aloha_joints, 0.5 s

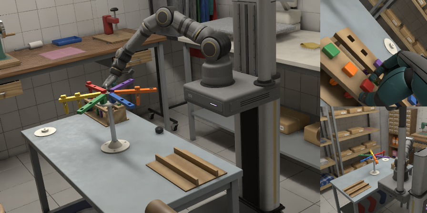R joints 70 56 9 77 43 40 -99, 379 -420 89, 0 0 -100, 100 2 0, 15, tips 12 20 105, 13 59 106, 6 36 62. Torso joints 580. Base. Camera 1199 1418 775, -48 -81 -35, -84 54 -9
[1.226, 0.973, 0.166, 1.350, 0.746, 0.702, -1.726, 0.18, 0.012, 0.020, 0.105, 0.013, 0.059, 0.106, 0.006, 0.036, 0.062, 0.580, 0.000, 0.000, 0.000]

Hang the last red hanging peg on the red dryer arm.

[1.226, 0.972, 0.166, 1.350, 0.746, 0.702, -1.726, 0.05, 0.012, 0.027, 0.105, 0.013, 0.050, 0.106, 0.005, 0.037, 0.062, 0.580, 0.000, 0.000, 0.000]
